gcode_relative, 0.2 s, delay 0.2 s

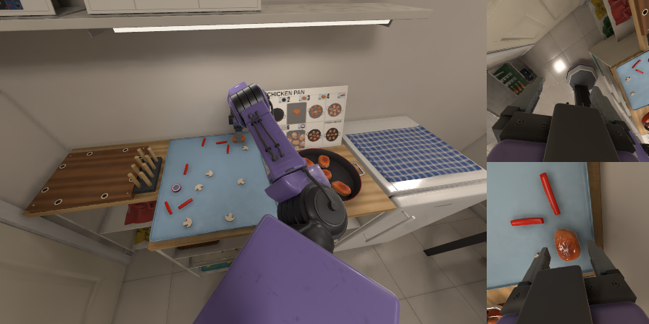R 524 -613 47, 0 0 -100, 66 -75 0, 75. L 492 320 405, 0 0 -100, 0 -100 0, 94. Base. Head -54 49. Camera 96 -63 612, 39 -54 -75, -81 -58 0

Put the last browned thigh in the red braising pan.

T1 G91 G1 X-0.2 Y0.2 Z-4.6
